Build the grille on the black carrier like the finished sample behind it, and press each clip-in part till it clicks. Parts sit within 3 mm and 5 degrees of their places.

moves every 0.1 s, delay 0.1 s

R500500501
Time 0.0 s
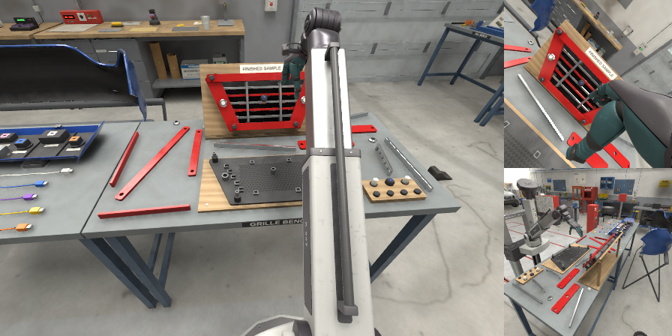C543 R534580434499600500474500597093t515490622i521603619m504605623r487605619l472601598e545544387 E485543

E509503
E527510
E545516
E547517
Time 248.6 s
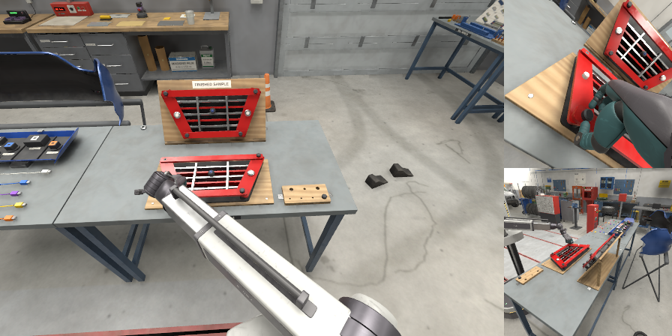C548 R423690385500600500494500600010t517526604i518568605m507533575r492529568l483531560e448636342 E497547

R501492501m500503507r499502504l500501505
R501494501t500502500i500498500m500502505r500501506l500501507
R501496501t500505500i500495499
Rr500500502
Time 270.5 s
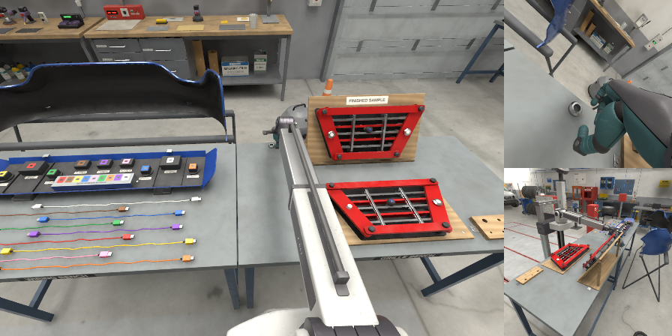C548 R532696475501600499493501600023t517519606i516577605m506536587r492531578l482532570e539643424 E497547

R499511503
hold
hold
hold
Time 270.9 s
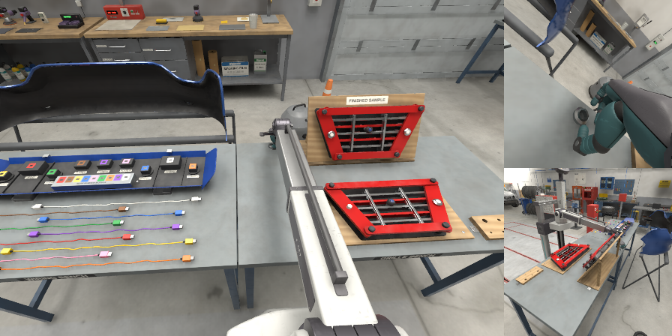C548 R530701478501600499493501600023t517519606i516577605m506536587r492531578l482532570e537647426 E497547

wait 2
R502500499
hold
R501499500
hold
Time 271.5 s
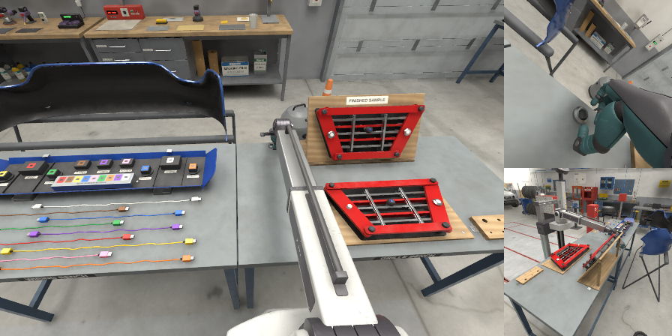C548 R530701478501600499493501600023t517519606i516577605m506536587r492531578l482532570e537647426 E497547

hold
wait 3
R498506502
R496512503501500501500
R497514503
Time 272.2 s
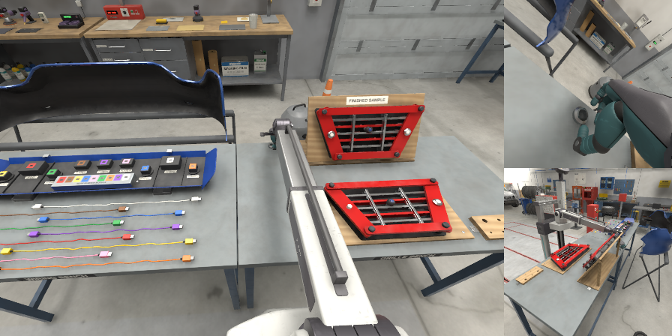C548 R530702478501600499493501600023t517519606i516577605m506536587r492531578l482532570e537647426 E497547

R500513501
R501507500
hold
Rt500503499i500497500
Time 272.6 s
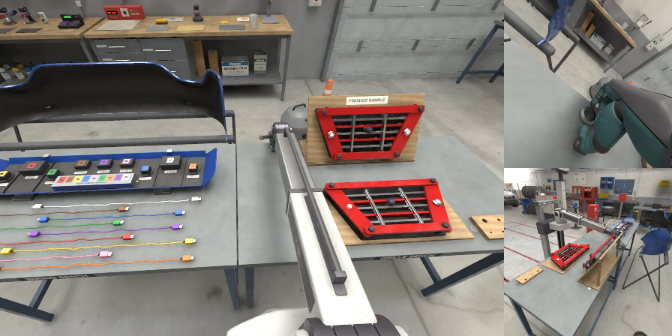C548 R529706479500600500493500600022t517520605i516577605m506536587r492531578l482532570e537652427 E497547

Rt501504498i501495500
Rt501504499
R500502500t501505499i501496500
Rt500504500i500496501
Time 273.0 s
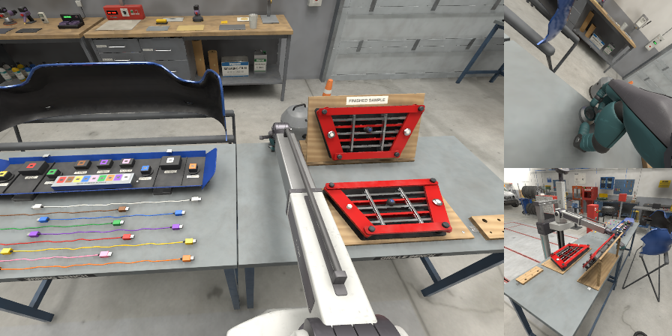C548 R529706479500600500493499600017t517524604i517574605m506536587r492531578l482532570e537652427 E497547

Rt500503500i500496501
Rt499498500i499500500
Rt499500499i500498499m500500499r500500498l501500499
Rt500502499i501496499m500498496r500499496l501499496
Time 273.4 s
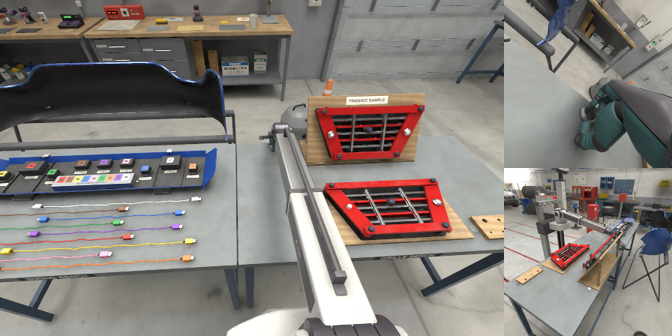C548 R529706479500600501493499600015t517525604i517573605m506536587r492531578l482532570e537652427 E497547

Rr500499496l502499496
Rt501503500m500498496r500499496l501499496
Ri500497500m500498496r500499496l501499496
Rt500503499m500498496r500499496l501499496
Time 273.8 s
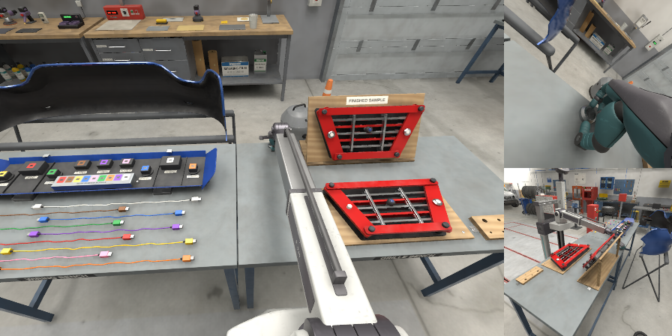C548 R529706479500600501493499600012t517526604i518571604m506534582r492530574l483531565e537652427 E497547

Ri500496500m501499496r500499496l501500497
Rt500503499m501499496r500499496l501500498
R503495497m500499496r500499496l500501498
R505483493499498500500
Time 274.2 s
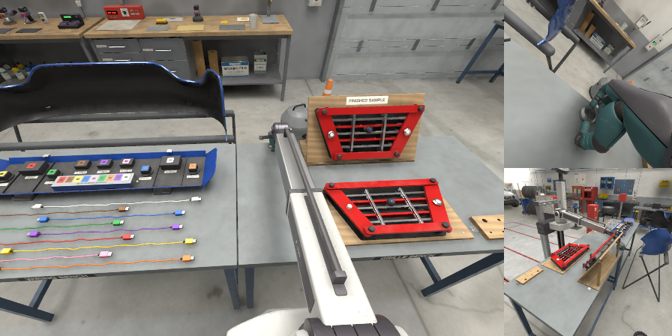C548 R529706479500600501493499600011t517526604i517571605m507532577r492529570l484530561e537652427 E497547

R513477481500496500500m500500498r500500497
R524480465500494500500t500502499i500498499m500501499r499501499l500500501
R532485454500492500500m500502501l500500503
R534487450499490500500m500501503r500501501
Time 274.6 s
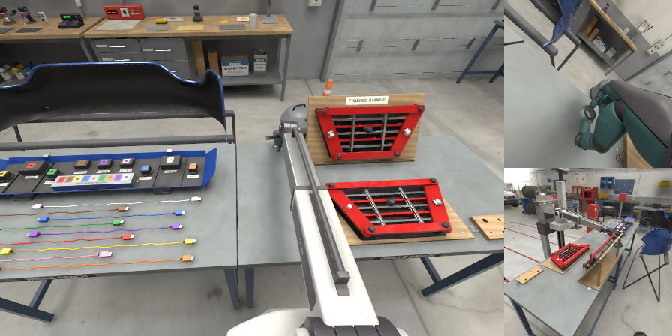C548 R536698467500600501486499599011t517526604i517571605m507532574r492529568l483531560e543645418 E497547

R534488449499490500500t501503499
R535488449499490500500i501496499m500500501r500500499
R535488449499490500500t501504499m500500499r500500498l501500500
R534489449499491501500m500500498r500500497l501500499
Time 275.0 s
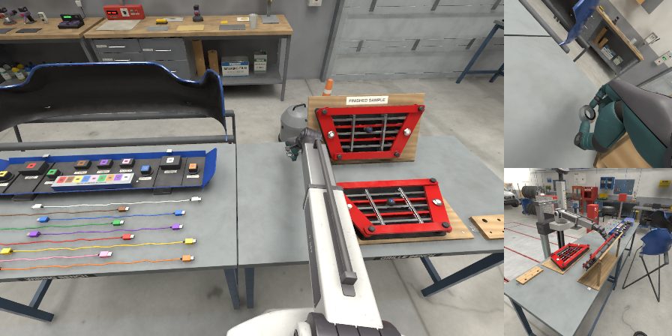C548 R551692445500600501471499596011t517525604i517571605m507533577r492529569l483531562e559640397 E497547

R535489449499491500500m500500497
R535488449499490500500i500496498r500500497l501500499
R534488451499490500500m500500498r499500497
R535489450499491500500
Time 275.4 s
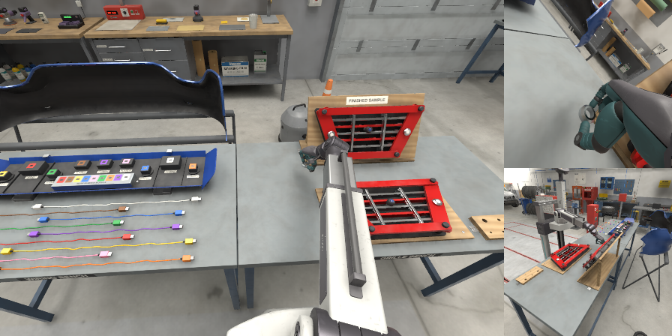C548 R566687423499600501458499591011t518526604i517570605m507533574r492529567l483531560e574635377 E497547

R534489450499491500500
R534488449499490500500
R535488449498490500500
R535489450498490500500
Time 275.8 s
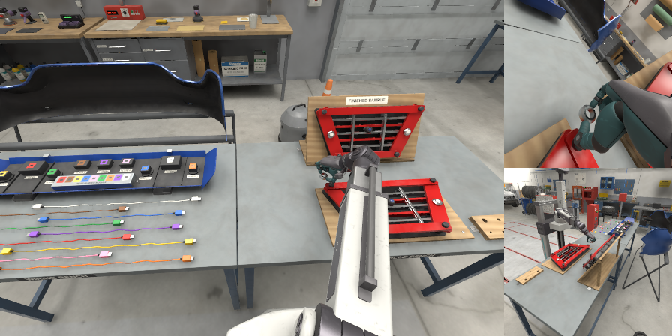C548 R581681401499600502445498584011t518526604i517570605m507533573r492529567l483531559e588630358 E497547

R535490450499490500500
R534492451499491500500
R528502458498492500500
R521518470498494500500
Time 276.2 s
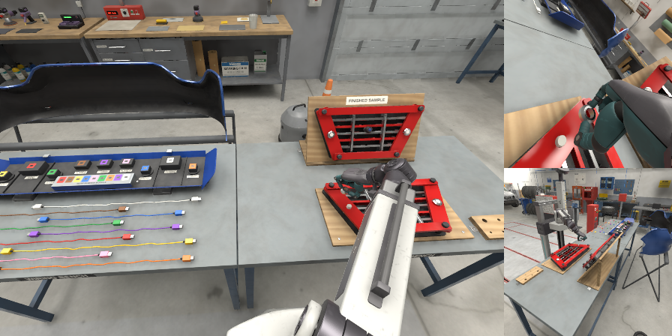C548 R595678379499600502434498575011t518526604i517570604m507533573r492529567l483531559e602627341 E497547

R513527483498496500500
R506526493
R501517499
R500507501t499504499
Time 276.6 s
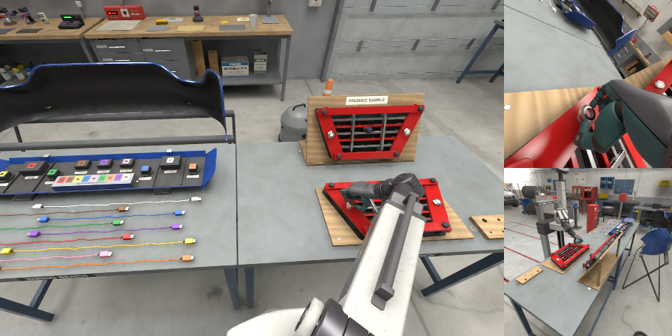C548 R600688372499600500431499572011t518526604i517570604m507533573r492529567l483531559e608634335 E497547

Rt499503500i500498500m500500502r500500499l501500502
R500500501m500500503r500500501l501500503
Rm500500503r500500502
Rm500501503l500501503
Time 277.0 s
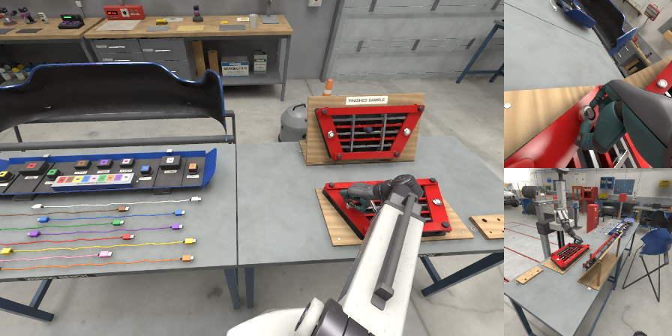C548 R600688372499600500431499572011t516526604i517571605m507533575r492529568l483530561e608635335 E497547

hold
R499501502
hold
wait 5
R500500501501500501500
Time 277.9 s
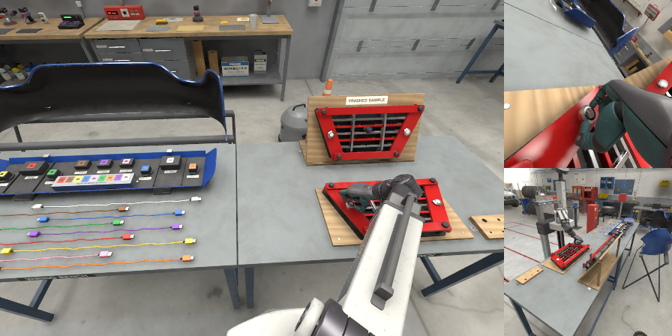C548 R600689372499600500431499572012t516526604i517571605m507534578r492529570l482531562e607635335 E497547

R500501501
R500503501
R500504501500500501500
R500504501
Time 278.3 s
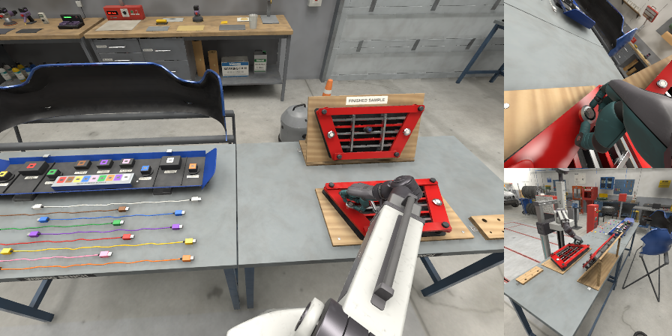C548 R600689372498600501431498572012t516526604i517571605m507534578r492529570l482531562e608636335 E497547

R500503501
R500502501
hold
hold
R500502501
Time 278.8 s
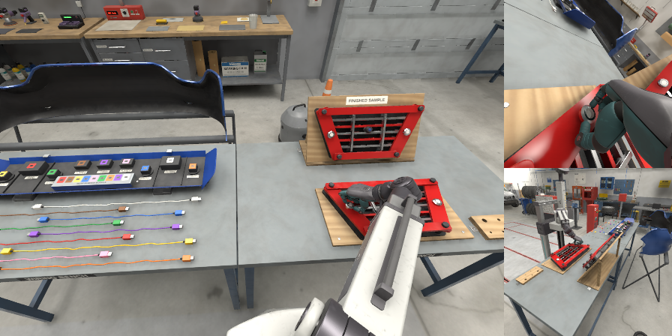C548 R600690372497600501431497572012t516526604i517571605m507534578r492529570l482531562e608637335 E497547

R500503501
hold
R500501501
hold
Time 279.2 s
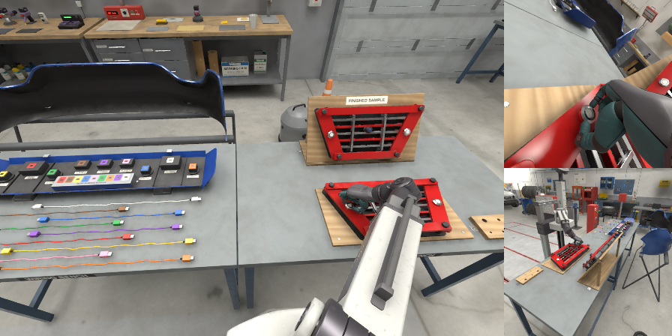C548 R600691372497600501431497572012t516526604i517571605m507534578r492529570l482531562e608638335 E497547

hold
R500501501t501502499r499500500
R500502501t500501500i500499500r499500500
Rt500499500i500501500r501500500l500500499
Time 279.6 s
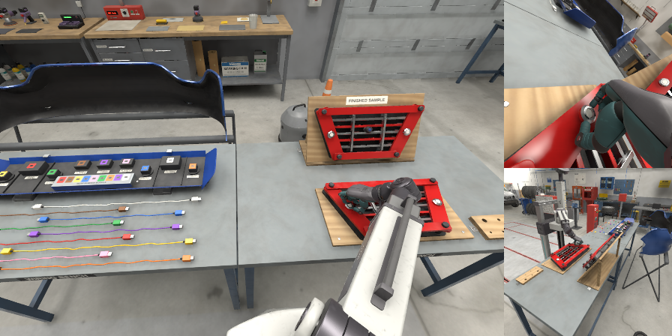C548 R600691372497600501431497572011t517526604i517571605m507534578r492529570l482531562e608638335 E497547

Rr501500499l500500499
Rt500499500i500501500l501500500
Rt500499500i500501500l500500501
Rt499497501i499503500
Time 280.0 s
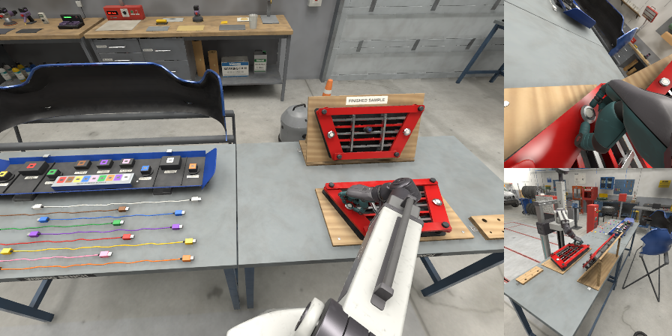C548 R600692372497600501431497572013t517525604i517572605m507534578r493529569l483531562e608638335 E497547

hold
Ri500501500m500501504r499500503l500501502
R499499501500500499500t500499500m500502507
R499496501t501499500m499502507r499501503l501500506
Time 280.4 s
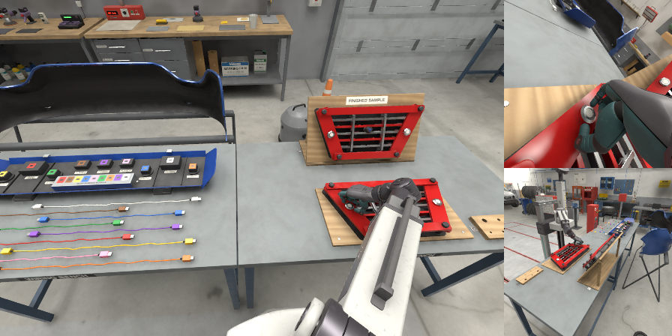C548 R600692372497600501431498572018t516522605i517575605m507534580r492529571l482532563e608638335 E497547

R499493501500500499500r500501503l500500505
R500494501499500499500m500501503r500501503l500500504
R500496501499500499500t501503499i501497500r500501504l500501504
R500497502500500499500t501505499i501495500
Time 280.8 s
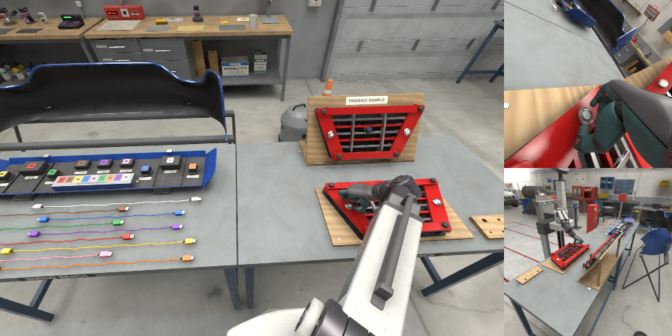C548 R600689372499600500431499572019t517521605i517574606m506536586r492531576l482531568e607636335 E497547

Ri500495500
Ri500495499
Rt500502499i500496499
Rt500502500
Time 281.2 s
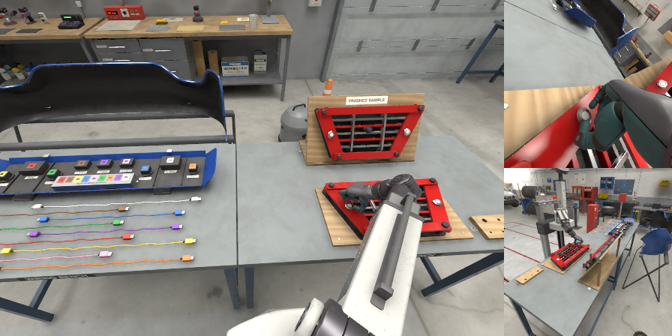C548 R600689373500600500431500572011t517526604i517568605m507536587r492531578l482532570e607635335 E497547

R500502501t500503500i500498500
R499504501t500505498i501493497m500499499r500500498l501500499
R499506501t500499500i500500501m499500500r500500499l500500501
R500507500t500499500i500499500l500500501
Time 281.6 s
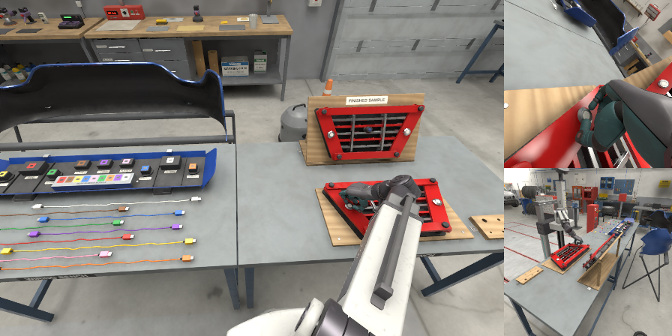C548 R599690373500600500431500572005t517530603i518564604m507536586r492531578l482532570e607636335 E497547

R501509500t501503500i501495499m500499498r500499497l501500499
R501511501t502508498i502491496m501498496r500499496l502499496
R501514500t502509498i502490496m501498496r500499496
R501516500t502506500i501492498m500498496r500499496l502499496
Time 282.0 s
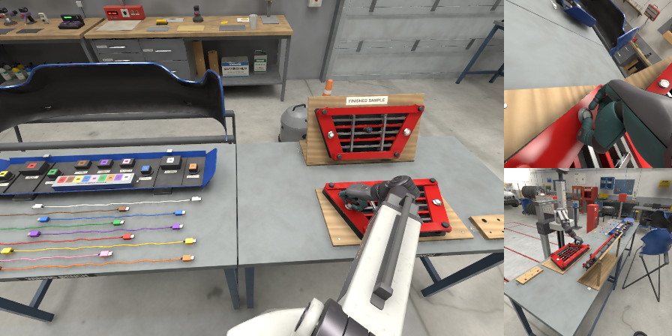C548 R600691373500600501431499572000t517534600i519563602m507535584r492531575l483531568e607637336 E497547

R502515499t501501503i500495501m500498496r500499496l502499496
Rt501499504i500497502m500499496r500499496l501499496
R502515499t501497505i500498503m500499496r500499496l501500496
Rt501496505i500498503m500499496r500499496
Rt501495505i500499503m500500497l500501499
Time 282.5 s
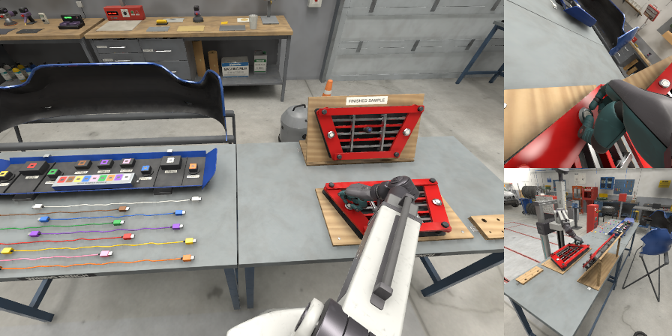C547 R600691374499600501431499572000t517535598i519563601m507532577r492529570l484530561e608638337 E497547

R502509499i500500503m500501499r500500498l500501501
R502496499t500491507i499505505m500501503r499501502l500501504
R502478499t499488506i498512504m500502507r499502505l500501505
R501459499t499487504i498513502m500501505r499501504l499502509
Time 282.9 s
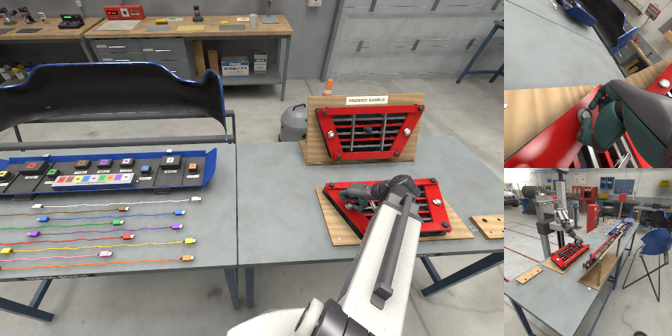C548 R600689373500600500431500572006t517529603i518566604m507533578r492529571l483531562e607636336 E497547

R500452500m499503508r500501503
R499457501r500501503l500501505
R499464501r500501503
R500473501
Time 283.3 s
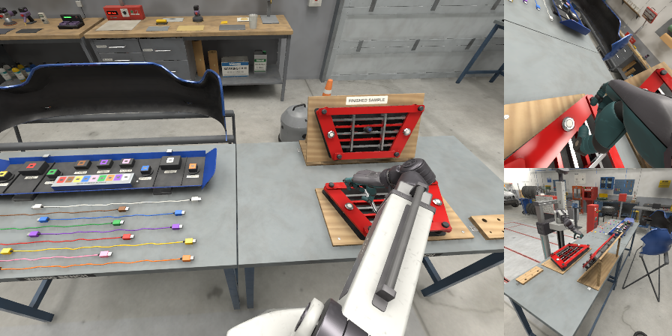C548 R600670373500600501431500572023t516519606i517577605m506536586r491531577l482532569e607622335 E497547

R500483501
R500492501
hold
hold
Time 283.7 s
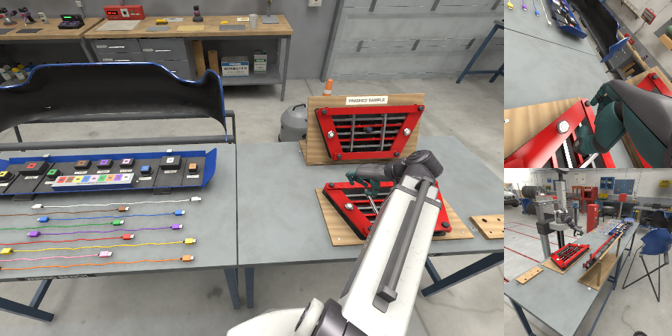C548 R600663372500600500431500572023t516519606i517578605m506536587r491532578l482532570e607615335 E497547

hold
hold
hold
hold
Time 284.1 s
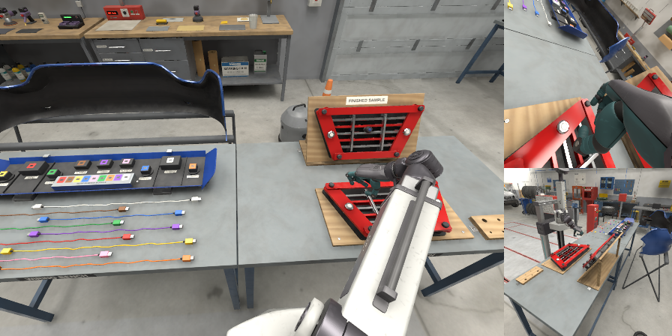C548 R600663372500600500431500572023t516519606i517578605m506536587r491532578l482532570e607615335 E497547

hold
hold
hold
hold
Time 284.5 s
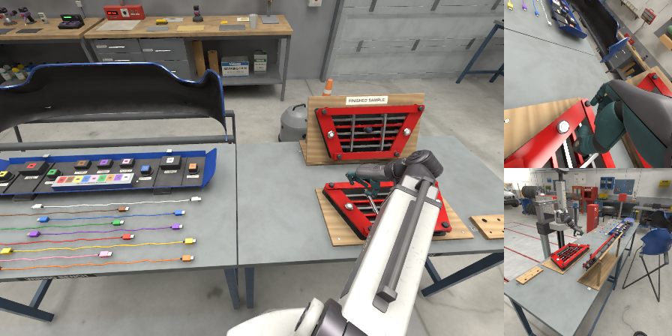C548 R600663372500600500431500572023t516519606i517578605m506536587r491532578l482532570e607615335 E497547

done
